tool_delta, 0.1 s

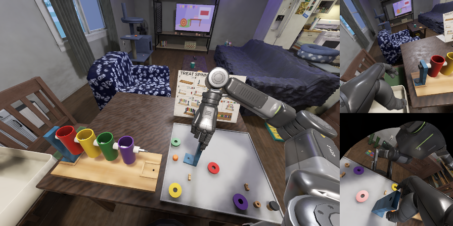R 145 382 282, 0 100 0, -33 0 -94, 45, tips 15 6 125, 15 89 126, 6 43 75, -10 40 66, -21 39 60. L -550 302 198, 35 94 5, 12 0 -99, 68, tips 15 -5 124, 24 -88 125, 6 -88 126, -10 -40 66, -21 -39 60. Base. Head -21 37. Camera 579, 2 67 74, 100 -4 0

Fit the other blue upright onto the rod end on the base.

R500500508500500500500i500500500m500500500r500500500l500500500 L500500500500500500501t500501500i500500500m500500500l500500500 B500500500
